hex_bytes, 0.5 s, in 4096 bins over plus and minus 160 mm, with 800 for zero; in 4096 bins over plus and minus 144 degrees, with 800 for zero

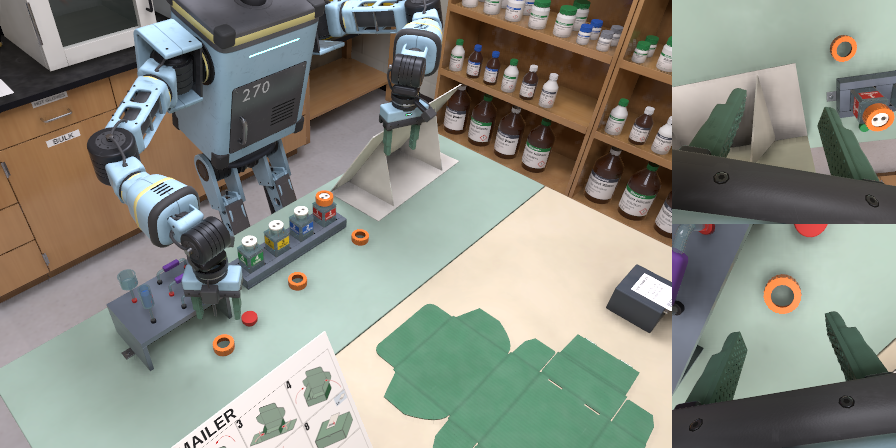R -234 920 777, -1 100 0, 100 1 -1, 68. L 176 783 1214, 0 100 0, -92 0 -39, 62. Base. Camera 1044, 1 65 76, 100 -2 0

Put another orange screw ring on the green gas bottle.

7EE839AAD7FC7FF7AA6168057FA8057FF8007F96ED800800800
